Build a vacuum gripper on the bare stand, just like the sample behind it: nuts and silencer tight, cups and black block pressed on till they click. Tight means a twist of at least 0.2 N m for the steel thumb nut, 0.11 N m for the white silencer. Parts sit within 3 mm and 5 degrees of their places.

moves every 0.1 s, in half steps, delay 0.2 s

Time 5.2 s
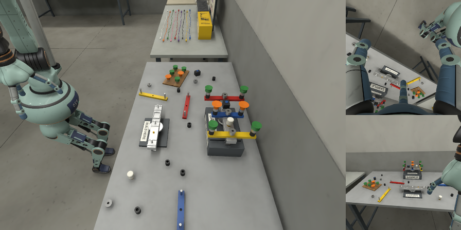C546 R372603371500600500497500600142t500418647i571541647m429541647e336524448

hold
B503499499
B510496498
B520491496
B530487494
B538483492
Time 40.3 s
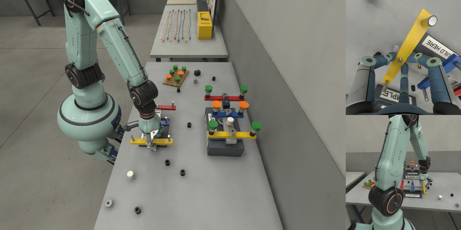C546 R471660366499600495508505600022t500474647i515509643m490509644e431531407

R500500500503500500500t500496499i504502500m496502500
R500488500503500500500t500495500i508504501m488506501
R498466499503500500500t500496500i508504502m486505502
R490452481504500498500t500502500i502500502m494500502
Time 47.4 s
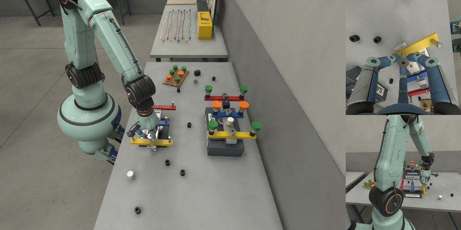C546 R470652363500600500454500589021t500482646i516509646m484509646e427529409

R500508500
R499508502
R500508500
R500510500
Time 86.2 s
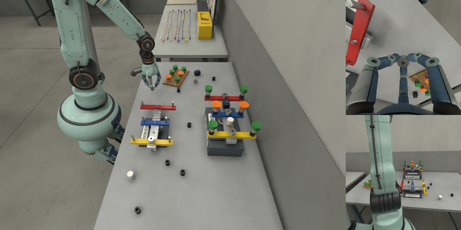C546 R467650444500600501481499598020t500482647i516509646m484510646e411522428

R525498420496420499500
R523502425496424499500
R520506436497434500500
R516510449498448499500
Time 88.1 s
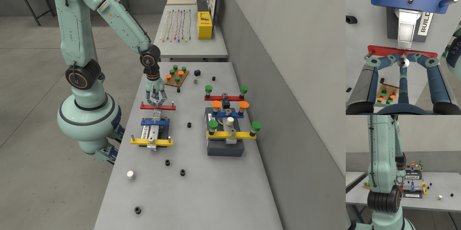C546 R474653418501600500411500546020t500482647i516510646m484509646e419523425

R500510500
R500510500
R500508500
R500500500
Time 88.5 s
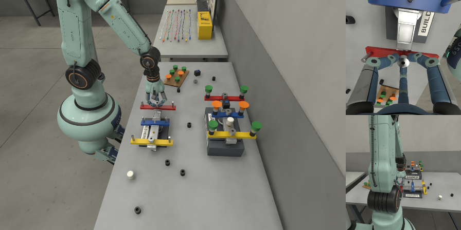C546 R474656418501600500411500546021t500482647i516509646m484509646e420524425

hold
R500500500
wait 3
R500500500500548500500
R500500500500596500500
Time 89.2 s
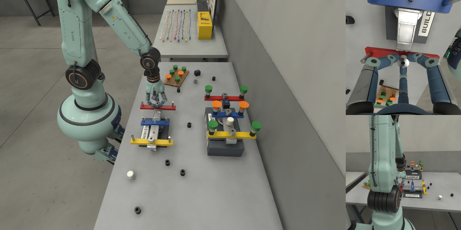C546 R474656418501600500411501546020t500482646i515509646m484509646e420524425

R500500500503610500500
R500500500503614500500
R500500500500614500500
R500500500500614500500
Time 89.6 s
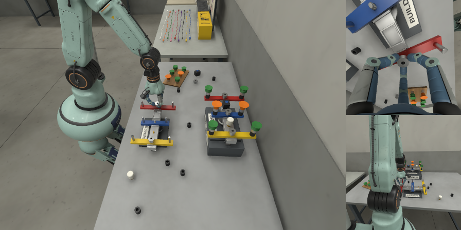C546 R474656418501600500471500596020t500482646i516509646m484510646e420524425

R501500498500614500500
R501500498502612501500
R501500498502614501500
R501500498500614500500
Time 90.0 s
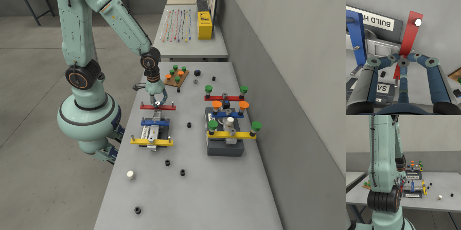C546 R474656418500600499554500584020t500482646i516510646m484510646e421524425

R500500500500614500500
R498500499501616498500
R498500499500616500500
R498500499500612500500
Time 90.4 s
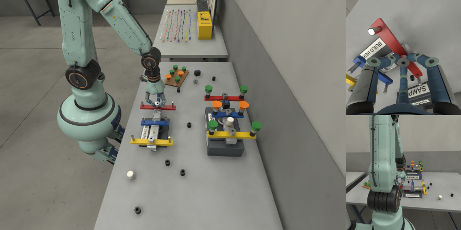C546 R474656418500600499599500513021t500482646i517509646m485510646e421524425

R498500499500614500500
R498500499502614501500
R498500499503614500500i487495493
R498500499500614500500
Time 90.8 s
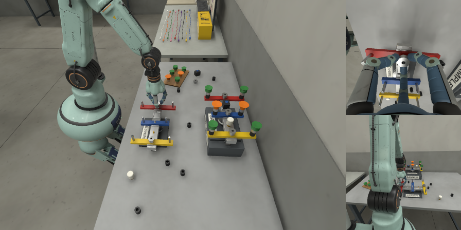C546 R474656418499600500574501433020t500482646i517509647m485510646e421524425

R498500499500614500500
R498500499500614500500
R498500499500614500500
R498500499500612500500
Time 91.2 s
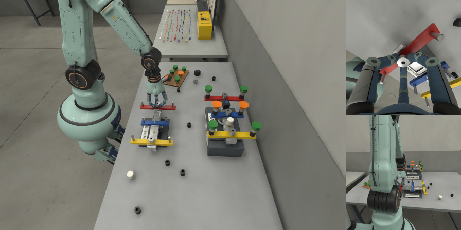C546 R474656418499600500496500400020t500481646i516509646m485510646e421524425

R498500499500614500500
R500500500500614500500
R500500500500612500500
R500500500500606500500t500507497i490496496m508494495
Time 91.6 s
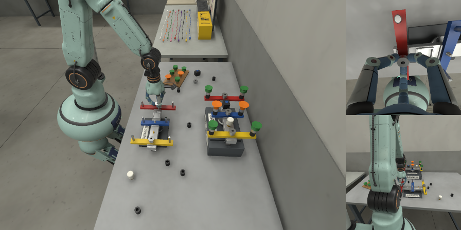C546 R474656418500600501429500430020t500481646i516509646m485509646e421524425

R500500500500570500500t500502499i497499499m503498499
R500500500500530500500t500499500i501500500m499500500
Rt500497500i503501500m498501500
hold
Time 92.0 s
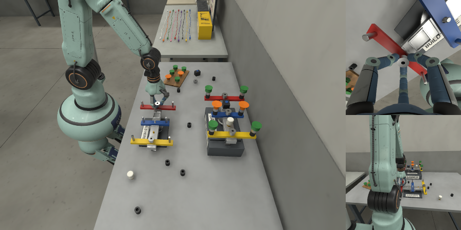C546 R474656418500600500401500486022t500481647i517509646m484510646e421524425

hold
Ri499500500
R500500500500492500500i499500500m499501500
R500500500500452500500t500499500i500501500m498501500
R500500500500408500500
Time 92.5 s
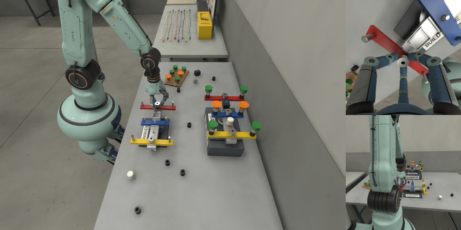C546 R474656418500600500401500487026t500478647i519510646m482511646e421524425

R500500500500388500500
R500500500500386500500
R500500500500386500500
R500500500500384500500
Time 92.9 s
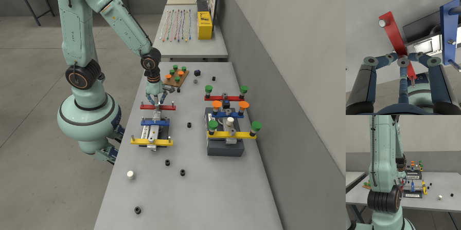C546 R474656418500600501432500427029t500477647i519511646m481512646e421524425

R500500500500384500500i501500500
R500500500500384500500
R500500500500384500500
R500500500500384500500
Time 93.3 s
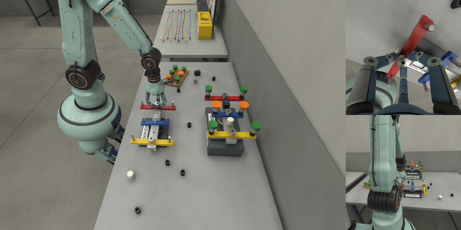C546 R474656418499600500512500401029t500477647i519511646m481512646e421524425

R500500500498386499500
R498500499498386499500
R500500500500386500500
R500500500499388502500
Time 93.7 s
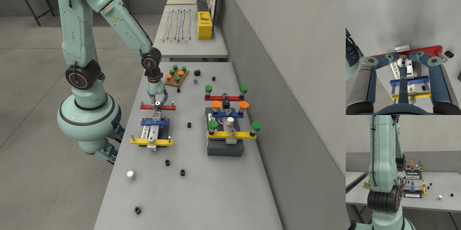C546 R474656418500600500585500447029t500477647i520511646m481512646e421524425

R500500500499386502500
R500500500500386500500
R500500500500386500500
R500500500500384500500
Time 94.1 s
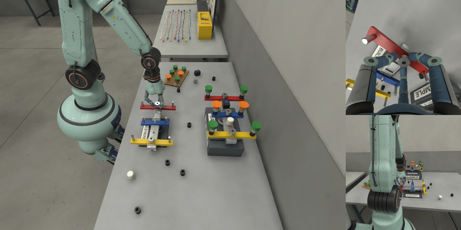C546 R474656418500600499595501531029t500477647i520511646m481512646e421524425

R500500500498384499500
R500500500498386499500
R500500500500384500500
R500500500499386502500
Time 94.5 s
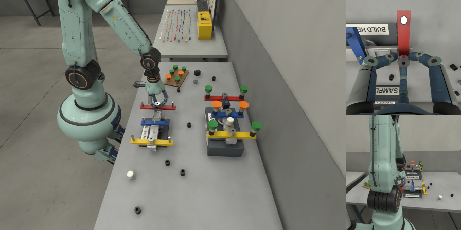C546 R474656418501600500547500588029t500477647i520511646m481512646e421524425

R500500500497384500500
R500500500498384499500
R500500500500386500500
R500500500500394500500t500505500i497498500m504498500
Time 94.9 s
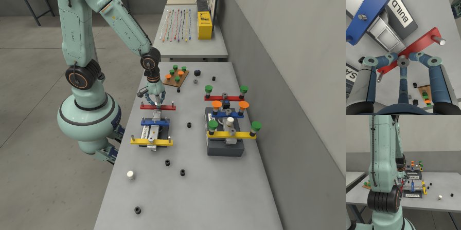C546 R474656418501600500451501587029t500477647i520511646m481512646e421524425

R500500500500432500500
R500500500500472500500t500505500i497498500m504497500
R500500500500492500500t500500499i496498500m500499500
hold
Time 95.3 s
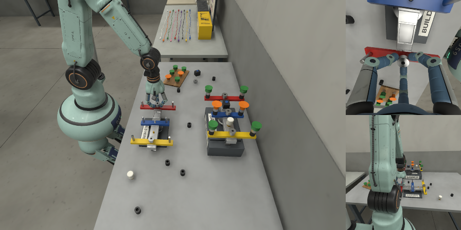C546 R474656418501600500409500542024t500480647i518510646m483510647e421524425

Rt500503499i499500500m503498499
Rt500508498i495498498m508496497
R500500500500508500500t500510497i493496496m510495495
R499500502500550500500i492496496
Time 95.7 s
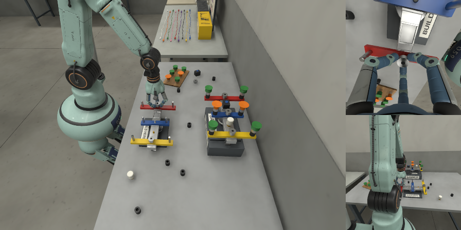C546 R474656418501600500408500540022t500480647i516509647m483510647e421524425

R499500502500592500500t500508497m509494496
R499500502500610500500i491497496m508493496
R499500502500616500500t500509496i490496495m509492495
R500500503502614501500t500510495i488496494m511491494
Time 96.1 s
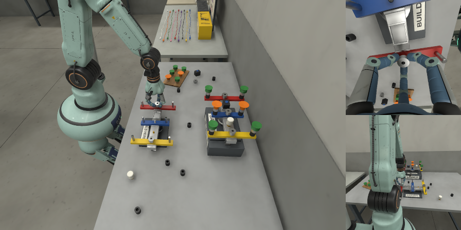C546 R474656418501600500446501584021t500481647i516508646m484510646e421524425

R500500503503614500500t500511495
R500500503501616498500
R500500503500616500500
R503500503502616501500
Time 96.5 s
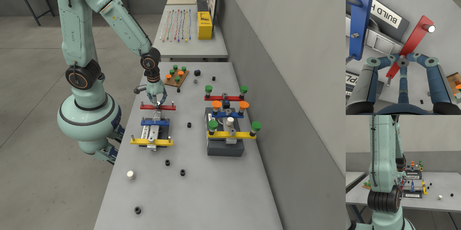C546 R474656418501600499530500595020t500481647i516508646m484510646e421524425

R503500503502618501500
R503500503500616500500
R503500503501614498500
R503500500501614498500
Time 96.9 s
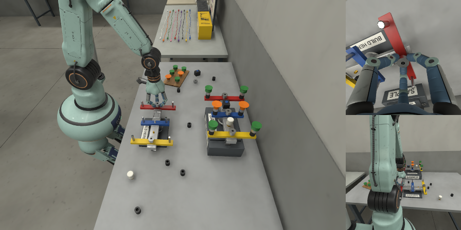C546 R474656418499600499593501537020t500481647i516508646m484509646e422524425

R503500500500616500500
R503500500500616500500
R503500500501614498500
R503500500501616498500
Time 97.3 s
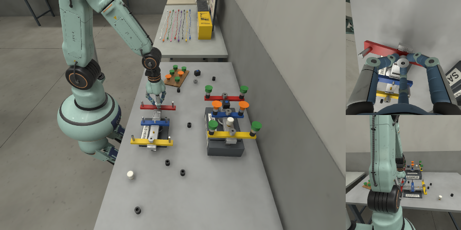C546 R474656418499600499588501453020t500481647i515508646m484509646e422525425

R501500498501616498500
R501500498501616498500
R501500498500616500500
R501500498500614500500
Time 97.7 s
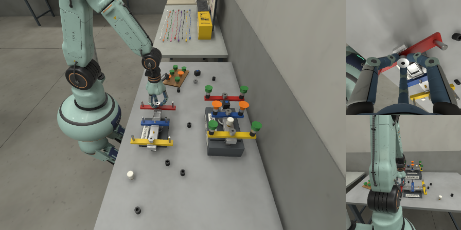C546 R474656418499600500529500404020t500481646i515508646m484509646e422525425

R501500498500614500500
R500500497501616498500t500510496i489496495m511490494
R498500499501614498500
R498500499500614500500
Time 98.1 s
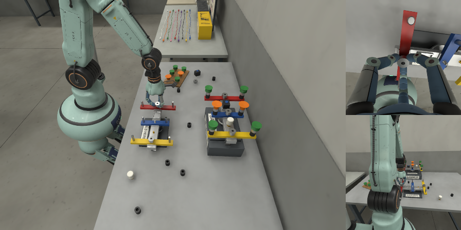C546 R474656418500600501436500423020t500482646i515508646m484509646e422524425

R498500499500608500500t500508497i491497496m509493495
R500500500500570500500t500503499i497499499m503498499
R500500500500528500500t500499500i501501500m499501500
R500500500500508500500t500497500i503502500m497501500
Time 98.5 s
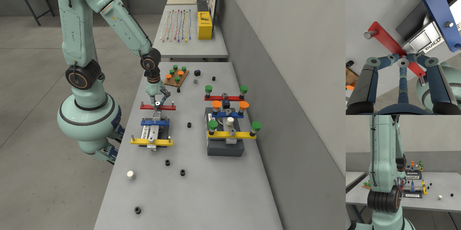C546 R474656418501600501401501485021t500481647i516508646m483510647e421524425

hold
hold
Rt500499500
R500500500500492500500m500501500
R500500500500450500500i501501501
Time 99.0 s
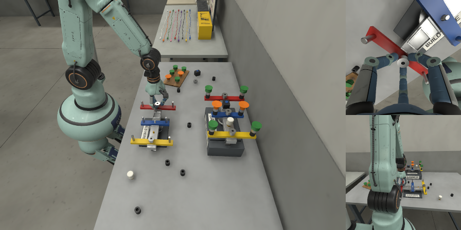C546 R474656418501600501401501489027t500478647i518510646m481511647e421524425

R500500500499408502500
R502500501499390502500
R500500503500386500500
R499500502500384500500
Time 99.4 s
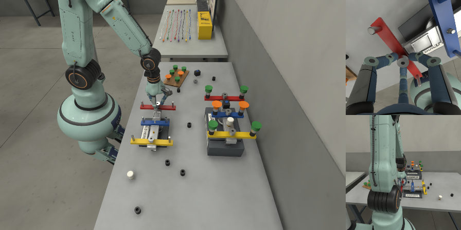C546 R474656418500600501411500454028t500478647i519511647m481511647e421524425

R500500500500386500500
R500500500500384500500
R500500500500384500500
R500500500500384500500
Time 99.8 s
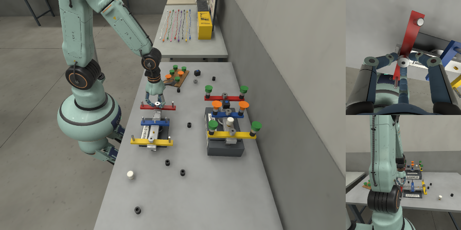C546 R474656418499600500478500402028t500478647i519511647m481511647e422524425

R500500500500384500500
R500500500500384500500
R500500500500384500500
R500500500500386500500
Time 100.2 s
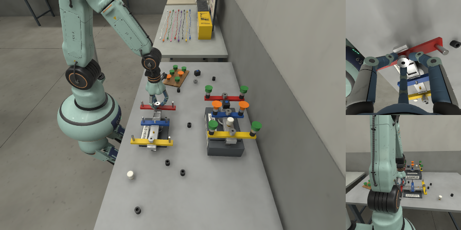C546 R474656418499600500570500429028t500478647i519511647m481511647e422524425

R500500500498386499500
R500500500498384499500
R500500500500384500500
R500500500499386502500
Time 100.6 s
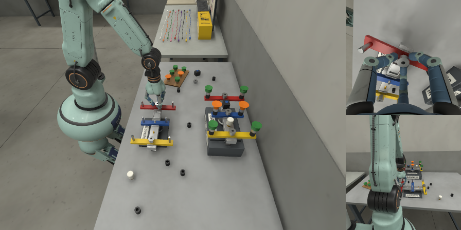C546 R474656418500600499600500509028t500478647i519511647m481511647e421524425

R500500500499384502500
R502500501500386500500
R500500500500388500500
R500500500498384499500
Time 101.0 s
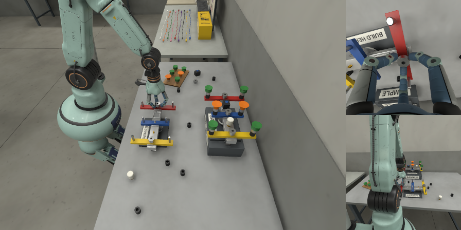C546 R474656418500600499557500582028t500478647i519511647m481511647e421524425

R500500500498384499500
R500500500500384500500
R500500500500386500500
R500500500498386499500
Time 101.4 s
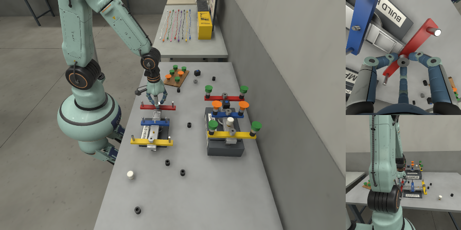C546 R474656418501600500473500596028t500478647i519511647m481511647e421524425

R500500500498392499500t500506500i495497500m504497500
R500500500500430500500
R500500500500472500500t500506500i495497500m504497500
R500500500500492500500t500500499i500500499
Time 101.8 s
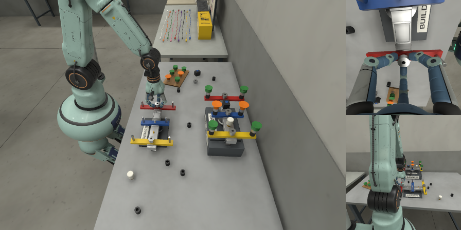C546 R474656418501600500415501553027t500479647i519511647m481511647e421524425

Rt500505497i494495496m506497497
Rt500509496i489493494m510495495
Rt500511496i488492494m511495494
R500500500500508500500t500508497i490493496m509496496
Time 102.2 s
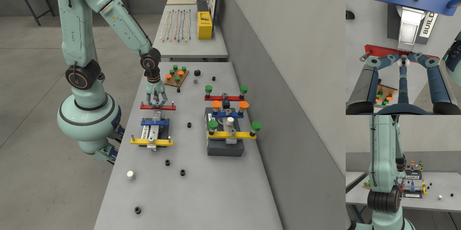C546 R474656418501600501409500541022t500481647i517510647m484509647e421524425

R500500500500550500500
R500500500500592500500i490493495
R500500500500610500500t500508497i489493495
R500500500502616501500t500509496i488492494m510494495
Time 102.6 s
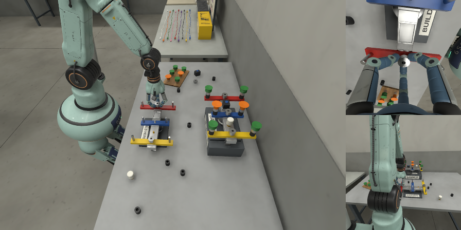C546 R474656418501600500422501563021t500482647i517510647m485509646e421524425

R500500500502616501500t500510495i486492493m511494494
R500500500500614500500t500511495m512493494
R500500500500616500500
R500500500500616500500
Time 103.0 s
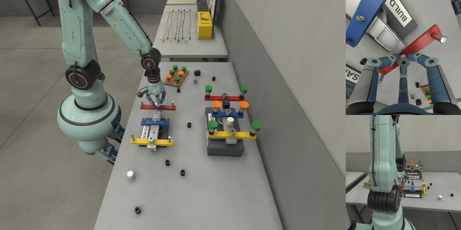C546 R474656418500600500499500600020t500482647i517509647m485509646e421524425

R500500500501616498500
R500500500501614498500
R500500500500616500500
R500500500502616501500
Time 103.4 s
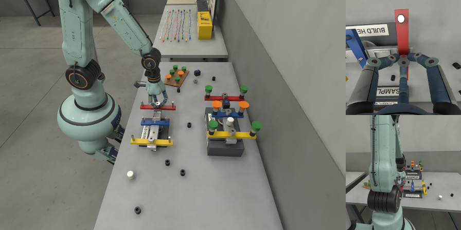C546 R474656418500600499576500565020t500482647i517509647m485509646e421524425

R500500500501616498500
R500500500501616498500
R502500501500616500500
R502500501500616500500
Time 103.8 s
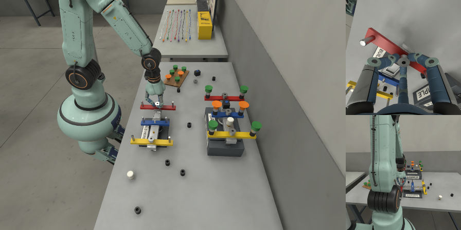C546 R474656418500600499600500494020t500482647i517509647m485509646e422524425

R502500501500616500500
R500500500501614498500
R501500498501614498500
R501500498500616500500
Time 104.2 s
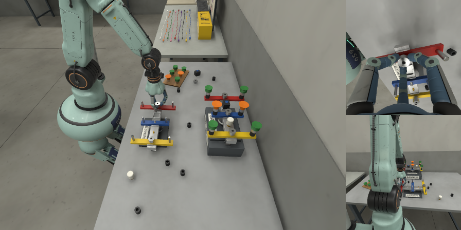C546 R474657418499600500549500413020t500482647i516510647m485508646e422524425

R501500498500616500500
R501500498500614500500
R501500498500614500500
R500500500501616498500
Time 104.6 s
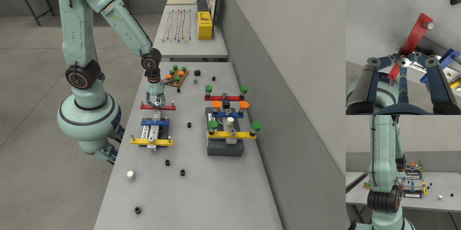C546 R474657418499600500465500406020t500482647i516509647m484508646e422524425

R500500500501616498500i487491493m512495494
R501500498500608500500t500508497i490493495m509496496
R501500498500570500500t500503499i496498499m503499499
R500500500500528500500t500499500i501501500m499500500
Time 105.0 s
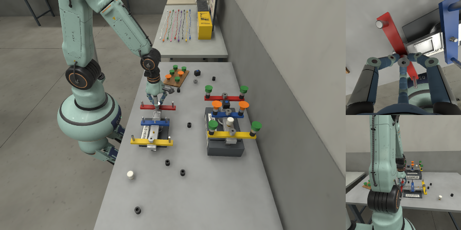C546 R474657418501600501406501467020t500482647i516509647m485509646e421524425

R500500500500508500500t500497500i503502500m497501500
Rt500496500i503502500m497501500
hold
Ri501501500
